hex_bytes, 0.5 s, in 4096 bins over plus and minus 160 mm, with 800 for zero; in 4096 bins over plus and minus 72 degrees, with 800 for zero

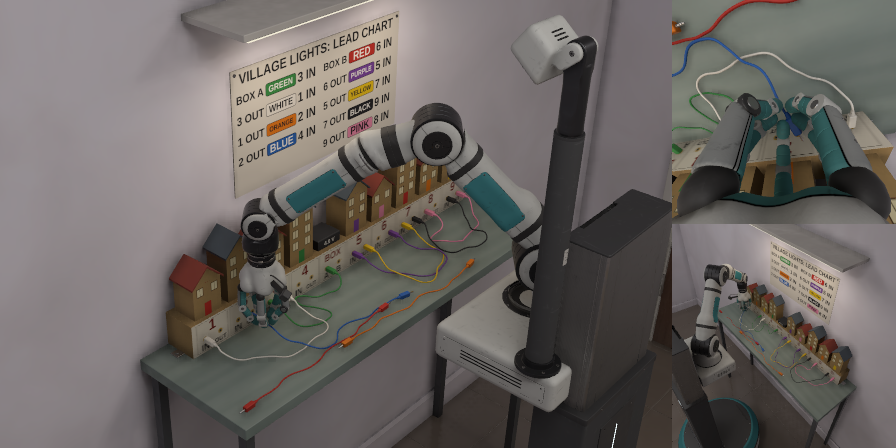R -139 1286 1804, 2 100 4, -93 1 36, 18, tips 0 -16 147, 16 -5 147, 11 13 147, -11 13 147, -16 -5 147. Base. Camera 2229, 1 50 86, 100 -1 0

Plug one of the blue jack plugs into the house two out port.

61E868A517A68369D1FAF8008008008008008007F47FC7F780E7F67FC800800800800800800
